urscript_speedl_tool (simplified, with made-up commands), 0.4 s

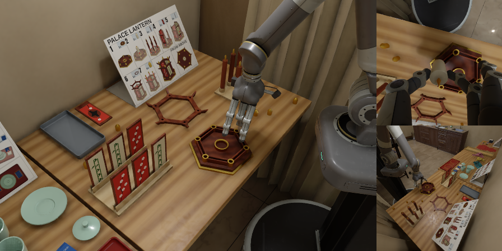R 216 839 919, 1 100 0, -48 1 -88, 34, tips 0 -31 176, 30 99 175, 0 27 178, -30 103 173. Base. Camera 969, 1 69 72, 100 -2 0

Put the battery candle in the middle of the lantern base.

speedl(in_tool([-0.100, 0.165, 0.019, 0.00, 0.00, 0.00]), a=5)
rq_move(222)
set_thumb([0.000, 0.000, 0.000])
set_index([0.000, -0.008, 0.004])
set_middle([0.000, 0.000, 0.000])
set_ring([0.000, -0.007, 0.001])
set_base([0.000, 0.000, 0.000])
